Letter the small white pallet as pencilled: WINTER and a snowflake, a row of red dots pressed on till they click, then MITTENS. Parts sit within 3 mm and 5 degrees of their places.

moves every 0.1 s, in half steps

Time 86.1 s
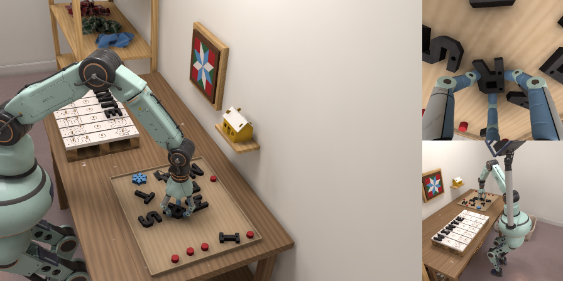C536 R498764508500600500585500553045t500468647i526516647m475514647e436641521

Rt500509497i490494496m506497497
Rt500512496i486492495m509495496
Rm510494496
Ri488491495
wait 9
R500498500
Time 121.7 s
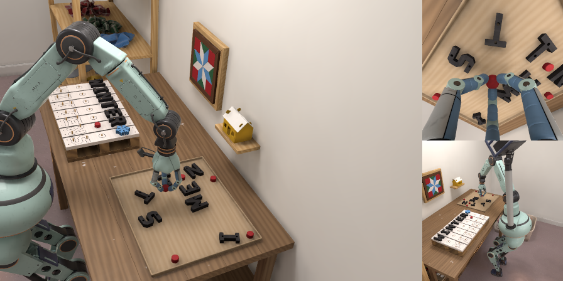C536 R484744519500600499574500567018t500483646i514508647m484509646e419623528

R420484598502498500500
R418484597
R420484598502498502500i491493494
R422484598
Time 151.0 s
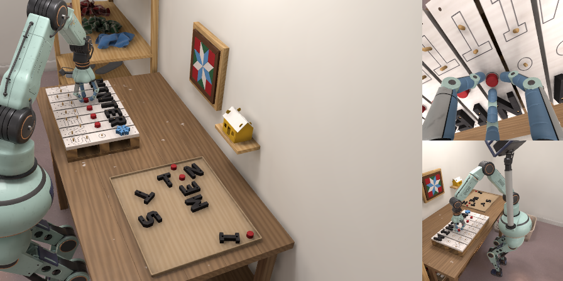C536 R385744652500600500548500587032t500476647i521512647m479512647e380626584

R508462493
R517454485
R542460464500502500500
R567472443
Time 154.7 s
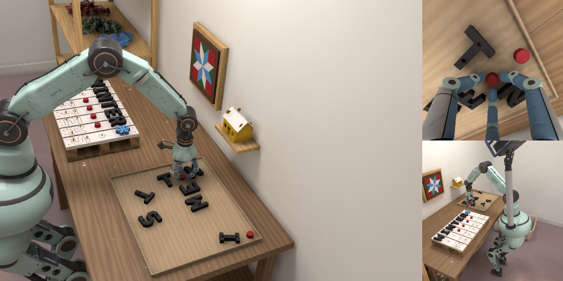C536 R499763555500600500565500576032t500476647i521512647m479512647e435642543

R500514500
hold
R500502500
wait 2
Rt500505500i496498500m505497500
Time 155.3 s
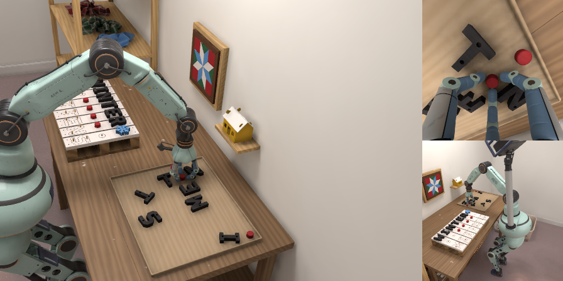C536 R499764555500600500565500576031t500476647i521512647m479512647e436643544

hold
Rt500505500i496498500m505497500
Rt500505500i495497500m505497500
Rt500505500m505497500
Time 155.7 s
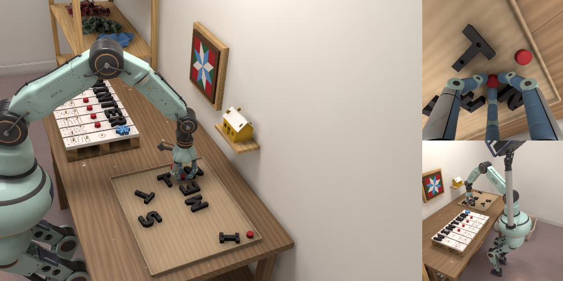C536 R499764555500600500565500576021t500482647i517510647m484509647e436643544

Rt500502499i498499499m503499499
Rt500504497i494497496m507496496
Rt500508496i490494494m511494494
Rt500509496i489493494m511493493
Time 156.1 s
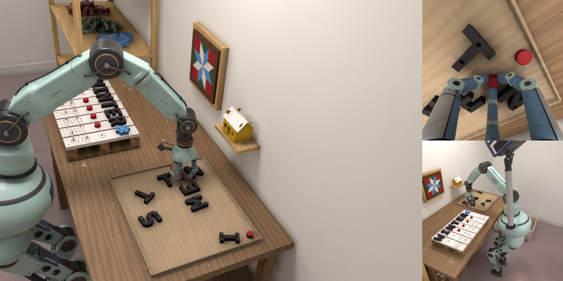C536 R499764555500600500565500576019t500483646i516509646m486508647e436643544

Rm511494494
hold
Ri489494495
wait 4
R500494500
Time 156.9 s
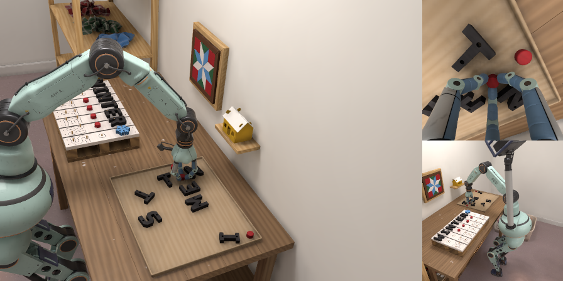C536 R499764555500600500565500576018t500483646i516509646m486508646e436643544

R500482500
R495464505
R485446513
R465438529500498500500
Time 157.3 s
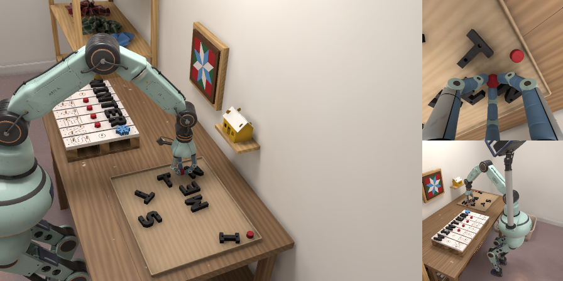C536 R498757556500600500565500576018t500483646i516509646m486508646e432638544

R442438553500496500500
R424444572500496502500
R414452578500496502500
R410458579502494502500
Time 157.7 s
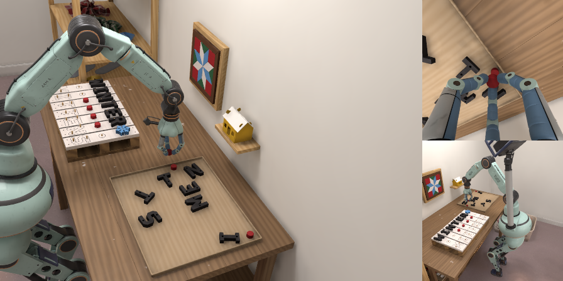C536 R483744570501600500563500578018t500483646i516509646m486508646e419626548

R409460581502494502500
R407464585500494502500
R406472587500494500500
R409482585502494500500
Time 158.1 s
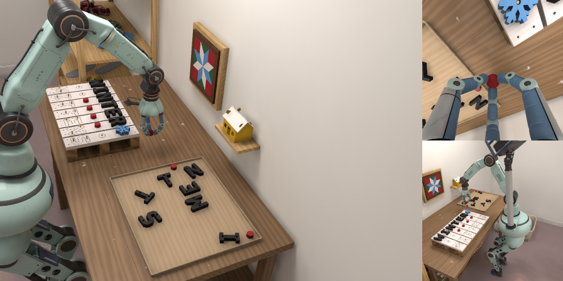C536 R462736589501600500559500581018t500483646i516509646m486508646e405618552

R407490585502492502500
R404496588500492502500
R406502587500494502500
R408502587502494502500
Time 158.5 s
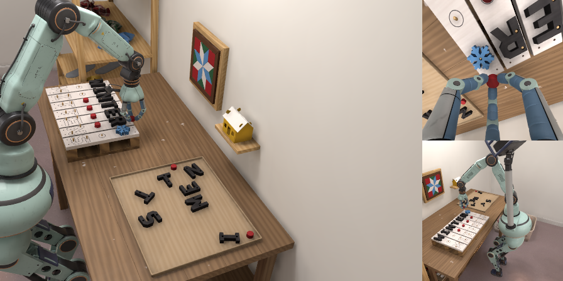C536 R441735608501600499555500584018t500483646i516509646m486508646e397616558

R409502585502494502500
R406502587502494502500
R406502587502492500500
R404502588502492500500
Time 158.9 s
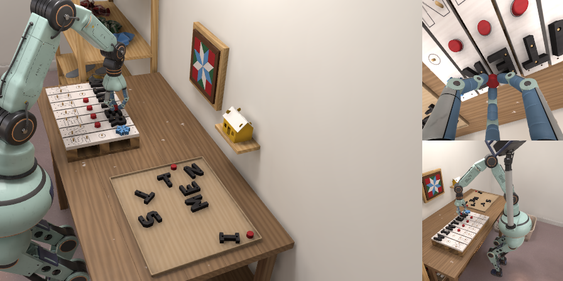C536 R421735627501600500550500587018t500483646i516509646m486508646e392617566

R404502588502494502500m510493495
R406502587500494502500
R408502587500494502500
R406504588502496502500
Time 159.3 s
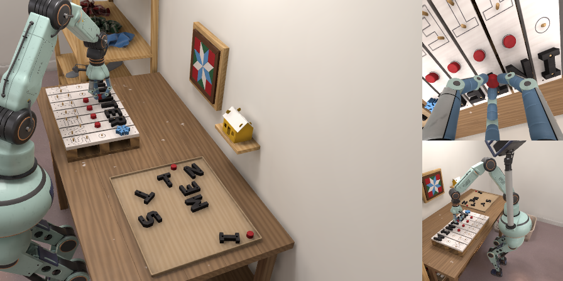C536 R400735646500600499546500589018t500483646i515509646m485507647e385622577

R407506585502496500500
R414512578502496500500
R429520567502496502500
R449524549
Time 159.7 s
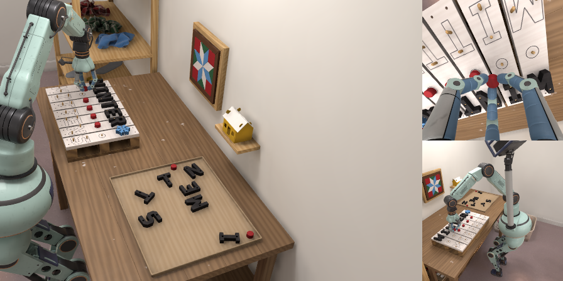C536 R381738664500600499543500590018t500483646i515509646m485507647e378630589

R474524525502498500500
R492520509
R500510502
Rt500509496i491494495m511494494
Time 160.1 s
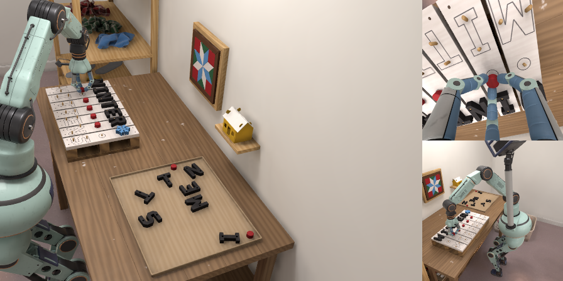C536 R377742667500600500543500590018t500483646i515509646m485507647e376633593

hold
hold
R500502498
R500506498
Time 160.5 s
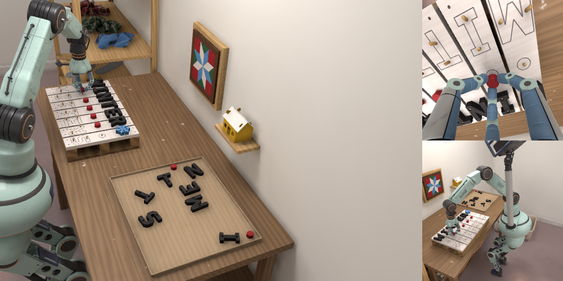C536 R377742667500600500543500591018t500483646i516509646m486508646e376633593

R500510500
R500512500
R500512500
R500510500
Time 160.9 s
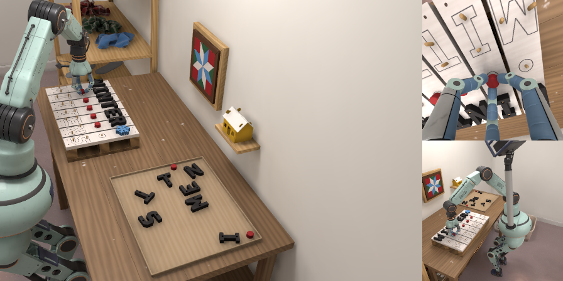C536 R377745667500600500543500590018t500483646i516509646m486508646e376634594

R500510500
hold
hold
Rt500508496i491494496m510495495
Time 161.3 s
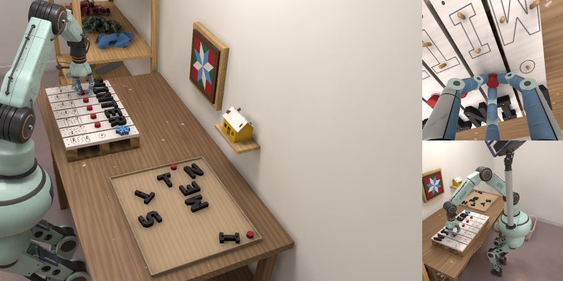C536 R377746667500600500543500590018t500483646i516509646m486508646e376634594

Rt500504498i496497498m505497498
Rt500499500i500501500m499500500
Rt500498500i502501500m498501500
Rt500496500i503502500m496502500
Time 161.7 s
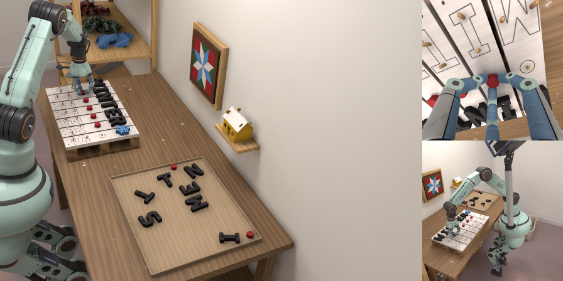C536 R377746667500600500543500591022t500481647i517510646m484508647e376634594

Rt500495500i505503500m495503500
Ri504502500m495503500
Ri502501500m497502500
hold
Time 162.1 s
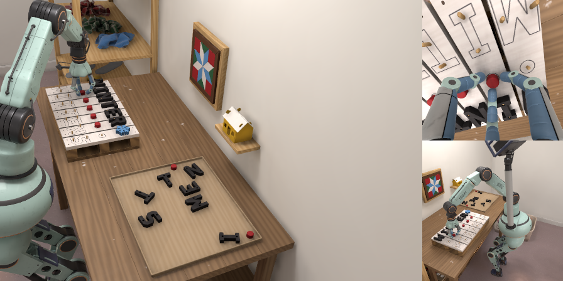C536 R377746667500600500543500591032t500476647i521512646m479512647e376634594

hold
hold
R500492500
R500480500
R505466495
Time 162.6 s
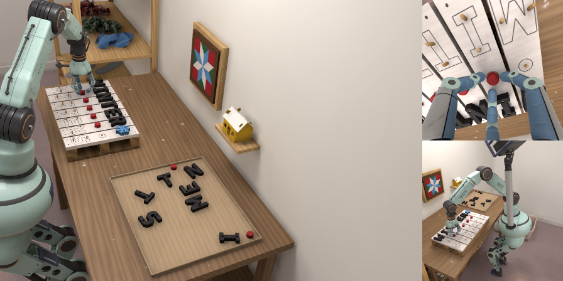C536 R377743667500600500542500591032t500476647i521512646m479512647e376633593

R513454488500498500500
R535456471500494500500
R562468448500490500500
R582482429500486500500
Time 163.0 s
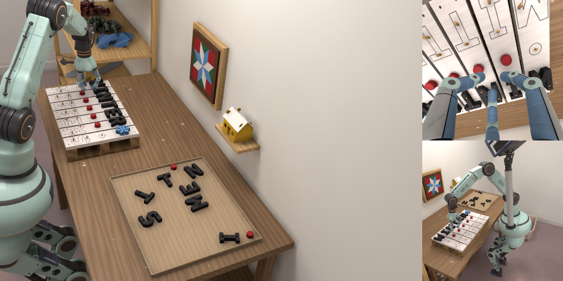C536 R388735658500600501537499593032t500476647i521512646m479512647e380627585

R590492421498484500500
R595498418498482500500
R597500418500480500500
R599500417500478500500
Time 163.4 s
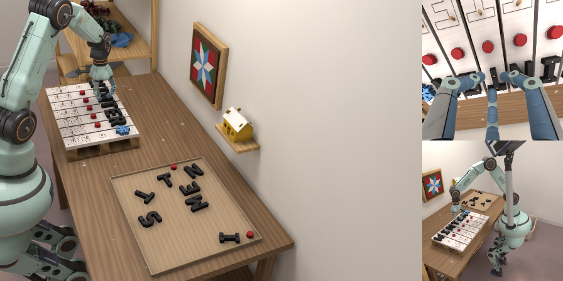C536 R409734640499600501523499597032t500476647i521512646m479512647e387620573

R598502414498478498500
R595502416498478498500
R597500416498476500500
R597500418498476500500
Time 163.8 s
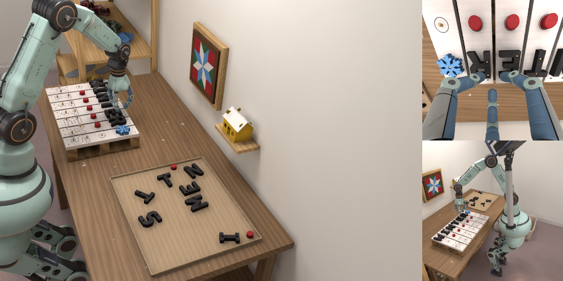C536 R430734621499600501506500600032t500476647i521512646m479512647e394617564

R597502416498476498500
R599502417500476498500
R599502417500478498500
R599506417498478498500
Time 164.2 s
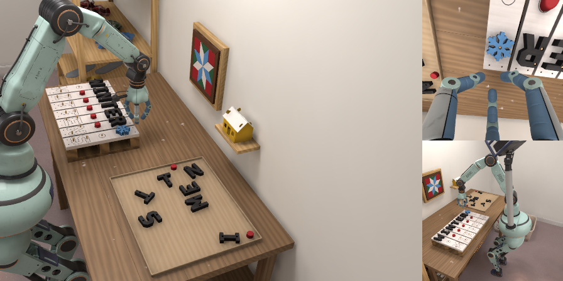C536 R452735602500600501488499599032t500476647i521512646m479512647e400617557

R597512418498476500500
R597522418498478500500
R595534420498480498500
R592546423498480498500
